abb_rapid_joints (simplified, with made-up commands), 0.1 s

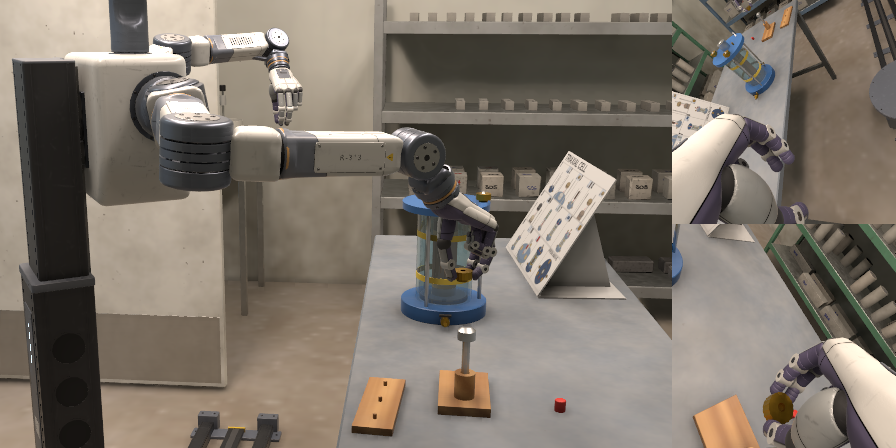R joints 100 108 -104 103 88 -50 -4, 409 -586 201, 0 -1 -100, 100 -2 0, 22, tips 15 27 124, 24 64 125, 6 64 125, -10 43 56, -22 42 51. L joints 110 53 -114 45 140 -102 -101, 565 457 332, 0 0 -100, 11 99 0, 39, tips 15 -20 125, 23 -73 125, 7 -74 125, -10 -40 66, -21 -39 59. Torso joints 735. Base. Camera -369 -1624 577, 46 86 -23, 88 -47 0
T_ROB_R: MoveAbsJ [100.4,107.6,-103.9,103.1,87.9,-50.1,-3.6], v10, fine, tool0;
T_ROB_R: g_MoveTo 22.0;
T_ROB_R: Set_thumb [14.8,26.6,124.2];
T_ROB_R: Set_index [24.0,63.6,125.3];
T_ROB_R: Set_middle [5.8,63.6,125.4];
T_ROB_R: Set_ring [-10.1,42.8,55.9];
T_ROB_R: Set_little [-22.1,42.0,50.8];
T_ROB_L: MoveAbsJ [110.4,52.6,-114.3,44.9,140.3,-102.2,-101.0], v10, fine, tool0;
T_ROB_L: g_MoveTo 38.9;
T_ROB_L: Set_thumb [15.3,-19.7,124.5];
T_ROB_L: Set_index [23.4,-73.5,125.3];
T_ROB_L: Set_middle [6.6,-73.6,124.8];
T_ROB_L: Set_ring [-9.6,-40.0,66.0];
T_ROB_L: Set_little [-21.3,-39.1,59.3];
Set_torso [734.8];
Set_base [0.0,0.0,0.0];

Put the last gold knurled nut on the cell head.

T_ROB_R: MoveAbsJ [104.5,103.4,-105.8,99.3,103.0,-55.4,-28.4], v200, fine, tool0;
T_ROB_R: g_MoveTo 7.3;
T_ROB_R: Set_thumb [16.3,39.9,120.5];
T_ROB_R: Set_index [22.8,56.4,123.2];
T_ROB_R: Set_middle [6.3,56.4,123.1];
T_ROB_R: Set_ring [-10.4,42.2,56.2];
T_ROB_R: Set_little [-21.7,42.0,50.7];
T_ROB_L: g_MoveTo 38.7;
T_ROB_L: Set_thumb [15.1,-19.8,124.5];
T_ROB_L: Set_ring [-9.7,-40.0,65.8];
T_ROB_L: Set_little [-21.0,-38.8,58.4];
